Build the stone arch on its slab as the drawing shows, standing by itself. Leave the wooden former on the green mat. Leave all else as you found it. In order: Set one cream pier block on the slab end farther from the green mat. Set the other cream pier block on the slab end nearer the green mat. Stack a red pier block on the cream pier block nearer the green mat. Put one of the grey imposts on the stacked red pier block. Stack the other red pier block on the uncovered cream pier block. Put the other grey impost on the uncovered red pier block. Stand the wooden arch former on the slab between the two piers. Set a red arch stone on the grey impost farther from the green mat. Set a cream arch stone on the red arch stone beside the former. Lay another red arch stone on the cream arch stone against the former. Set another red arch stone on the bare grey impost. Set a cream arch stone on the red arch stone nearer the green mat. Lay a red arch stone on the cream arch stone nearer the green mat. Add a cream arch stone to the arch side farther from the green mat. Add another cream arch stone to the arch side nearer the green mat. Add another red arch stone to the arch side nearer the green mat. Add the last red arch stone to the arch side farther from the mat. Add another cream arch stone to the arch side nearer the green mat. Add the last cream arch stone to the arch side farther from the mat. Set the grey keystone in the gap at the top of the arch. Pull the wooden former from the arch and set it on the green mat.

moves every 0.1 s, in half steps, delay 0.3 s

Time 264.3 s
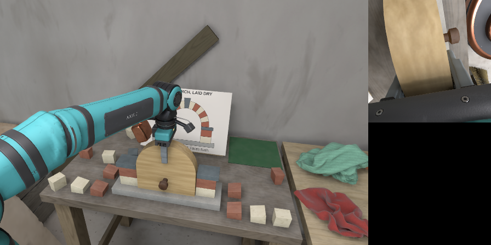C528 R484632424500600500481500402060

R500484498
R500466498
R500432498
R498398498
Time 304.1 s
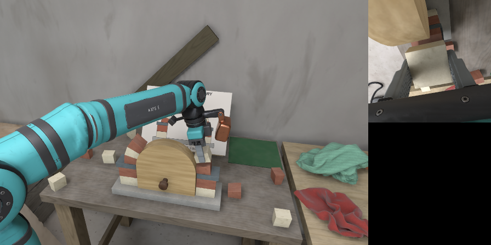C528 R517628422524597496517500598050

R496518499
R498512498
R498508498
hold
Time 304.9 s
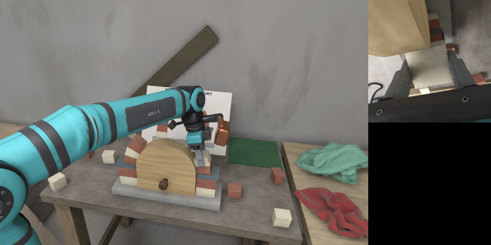C528 R516633422524597496517500598050

R498500498500500500516
hold
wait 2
R497488496
R494472499
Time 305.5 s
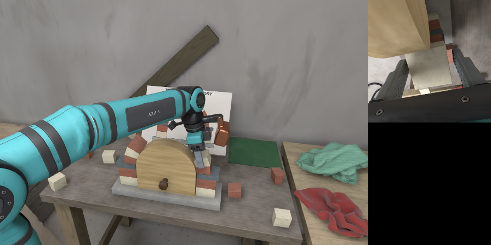C528 R516633422524597496517500598066

R492446499
R491418504501500504500
R512402508501500508500
R545400514503502518500
R584428518504502522504
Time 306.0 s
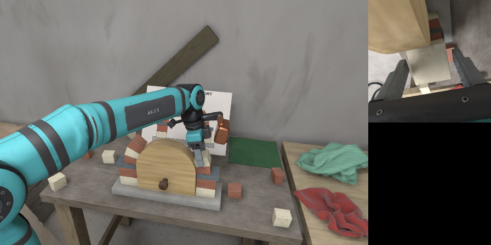C528 R516628422524597496517500598066

R613470518504502524500
R623520516504500520500
R618562513503500516500
R601592508502500512500
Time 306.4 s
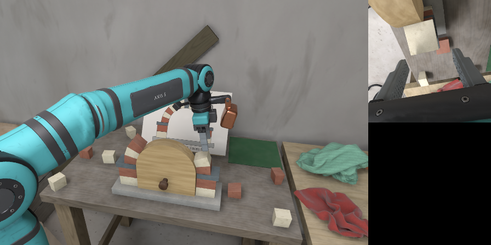C528 R523614425515599497518500598070

R582614501502500510500
R560628497503500508500
R544638494503500506500
R527638493503502506500
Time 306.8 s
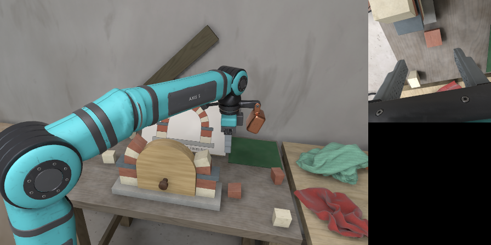C528 R542624427505600499518500598070

R515632491
R507612493501502504500
R500584492
R499550494
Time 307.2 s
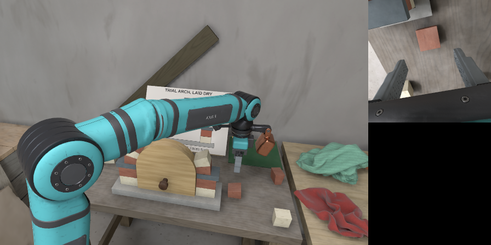C528 R549646427501600500518500598070

R497526496
hold
hold
hold
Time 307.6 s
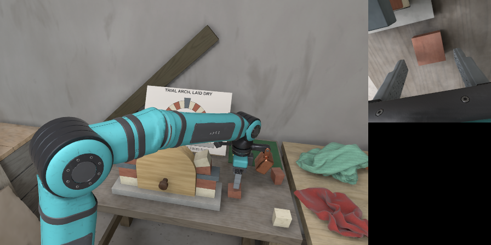C528 R549660426500600500519500598070

hold
R498514498
R498532498
R500546498
R500550498
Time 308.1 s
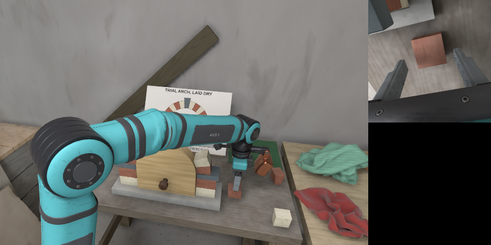C528 R549661426500600500519500598070

R500544498
R498536498
R497524496
R498514498500498500471
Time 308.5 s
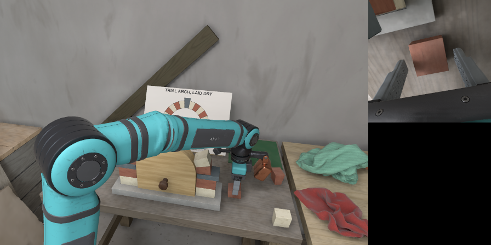C528 R550668426500600500519500598070

hold
hold
hold
R498496498
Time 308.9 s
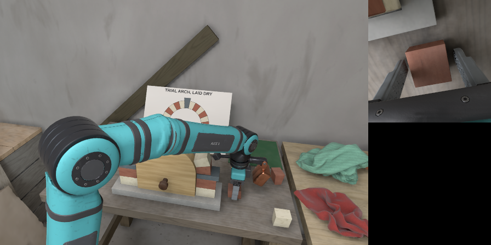C528 R549672426500600500519500598053

R498484498
R498464498
R498428498
R495396497
R487372496
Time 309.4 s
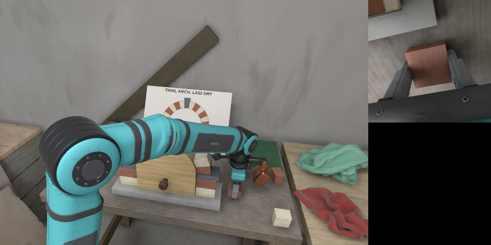C528 R549671426499600500518500598050

R481362495
R470360493
R460360493
R446364492
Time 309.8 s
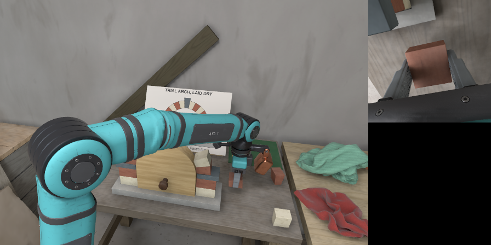C528 R548654426500600500518500598050

R436368494
R421378492500500498500
R411386492499500496500
R399400492498500490500
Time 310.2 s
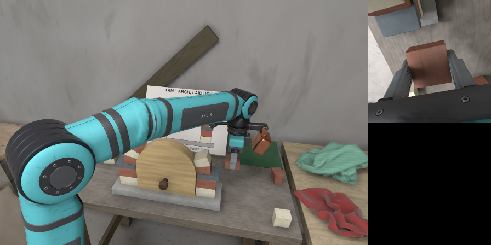C528 R541632425500600500518500598050

R391414494496498480500
R395444493495498462500
R407474491492498447500
R429510490491498439500
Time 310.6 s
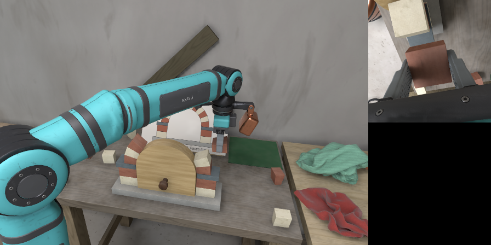C528 R526616424505600499518500598050

R452536492491498441500
R475546496492498457500
R489542496495500472500
R497526496
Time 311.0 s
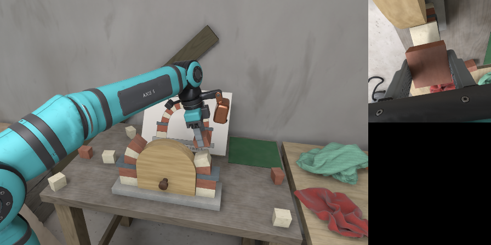C528 R513615423535594494517500598050

R499512496
hold
hold
hold
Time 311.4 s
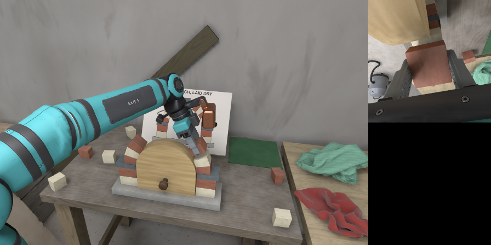C528 R512621423545589492517500598050

R500506498
R502514498
R502520498500500498500
R502518498
R502512498
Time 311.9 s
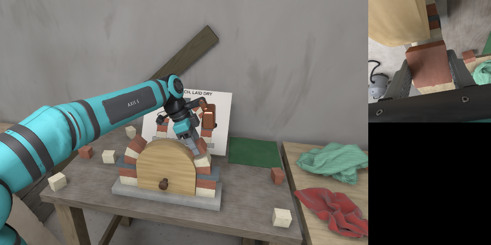C528 R512622423545589492517500598050

R502506498
hold
R500500498
hold
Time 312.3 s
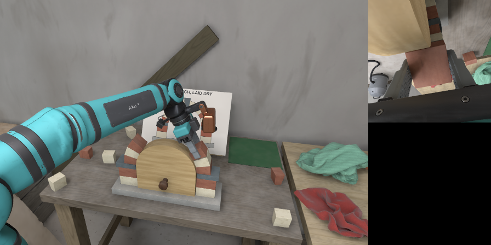C528 R513625423546588492517500598050

hold
R500498498500500500516
hold
hold
hold
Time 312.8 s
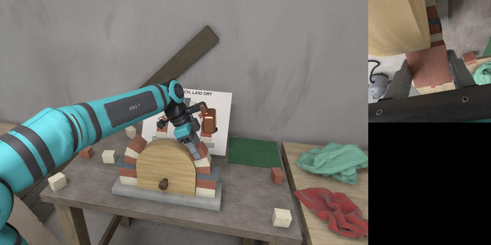C528 R513625423546588492517500598051

R494490499
R488476500
R472452505500496500500
R453426510500490500500
R427414525500478502504
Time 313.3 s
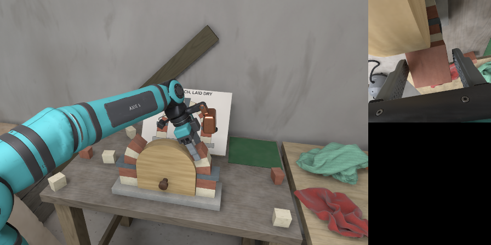C528 R513625423546588492517500598066

R405418541501460504500
R388436557501444506500
R377458567501436510500
R371480573500434514500
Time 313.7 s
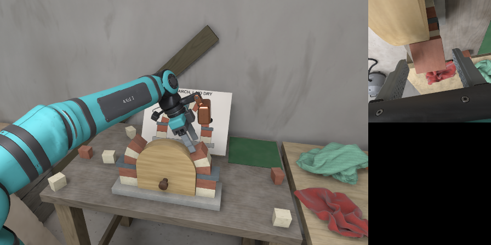C528 R505614425546588495510500599070

R368500577496436518500
R369516579494438519500
R369530579492440521500
R371540575491442522500
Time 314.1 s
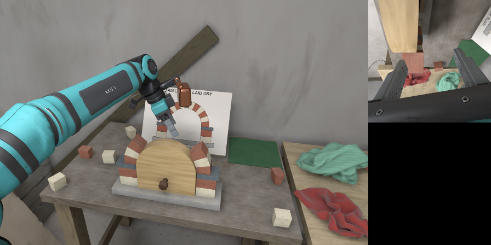C528 R486608436541591509477501597070

R373548572490444522500
R374556570488444521500
R376562568486444520500
R379570564485444519500
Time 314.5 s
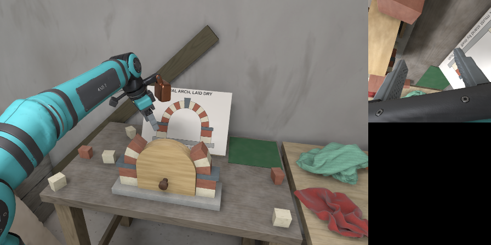C528 R466612449527595516447501585070

R383576560484442517500
R385582555482440513500
R390588550481436512500
R396596546482434509500
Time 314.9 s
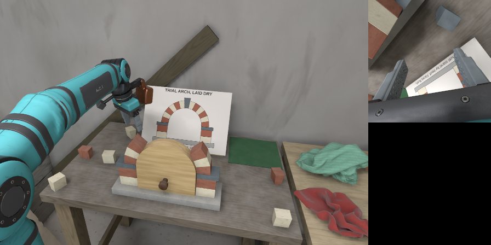C528 R446622460513598514423501564070

R402602541484434508500
R414606533485438506500
R426608525489446505500
R448596517491458504500
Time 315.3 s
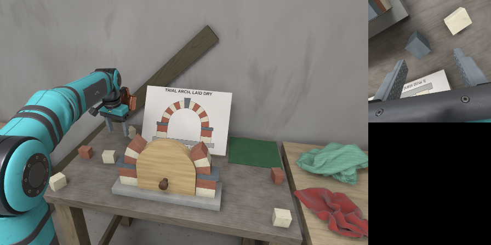C528 R429636468504600507406501534070

R469576508494474503500
R486548503
hold
hold
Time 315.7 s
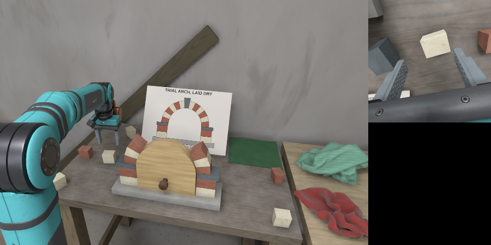C528 R417653472500600501400500505070

hold
hold
R500516498
R500532498500498500500
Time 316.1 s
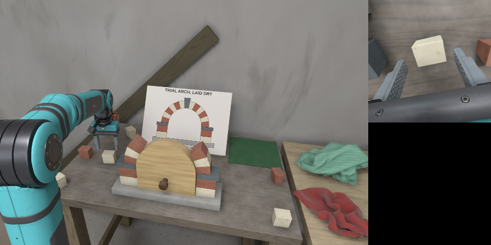C528 R416657473500600500400500502070

R500546500
R500548500
R500542500
R500536498
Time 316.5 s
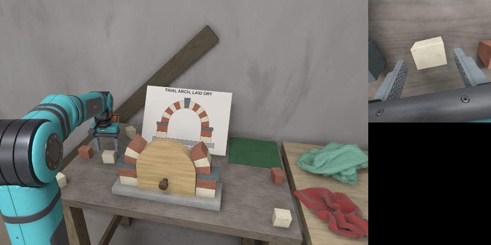C528 R416661473500600500400500502070

R500524498
R500516498502500500471
hold
hold
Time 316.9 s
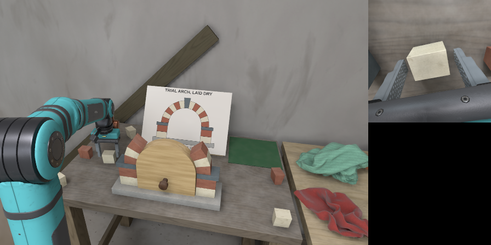C528 R416668473500600499400500501070

R500498498500500500500
R500496498
R500482498
R502460494500496500500
